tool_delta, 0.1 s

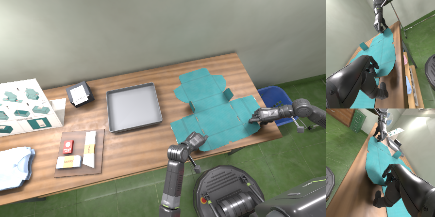R 491 893 331, -21 98 0, -98 -21 1, 28, tips 16 17 106, 16 77 107, 6 44 75, -9 40 66, -21 39 60. L 164 894 216, 16 98 14, -76 21 -62, 28, tips 17 -17 107, 16 -78 108, 6 -43 75, -10 -40 66, -21 -39 59. Base. Camera 910, -2 90 43, 100 3 0

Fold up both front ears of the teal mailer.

R506514513500500500501t500499500m500500500r500500500l500500500 L505486513500500500501t499501500i500500500m500500500r500500500l500500500
